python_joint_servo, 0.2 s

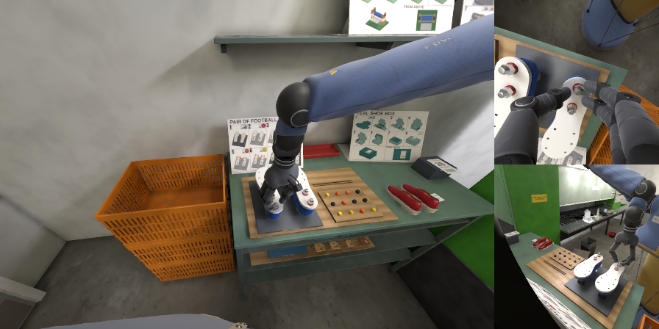R joints 118 14 -107 127 -66 16 70, 523 67 159, 0 0 -100, -68 73 0, 19, tips 0 -21 176, 15 21 178, -15 20 177. Torso joints 662. Base. Camera 136 28 639, 72 29 -64, 37 -93 0
arm.servo_j([2.065, 0.236, -1.861, 2.211, -1.157, 0.285, 1.216])
arm.gripper.move(0.019)
arm.move_thumb(0.000, -0.021, 0.176)
arm.move_index(0.015, 0.021, 0.178)
arm.move_middle(-0.015, 0.020, 0.177)
torso.move(0.662)
base.move(0.000, 0.000, 0.000)

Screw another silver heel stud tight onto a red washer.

arm.servo_j([2.081, 0.230, -1.880, 2.210, -1.132, 0.289, 0.804])
arm.move_middle(-0.015, 0.021, 0.178)
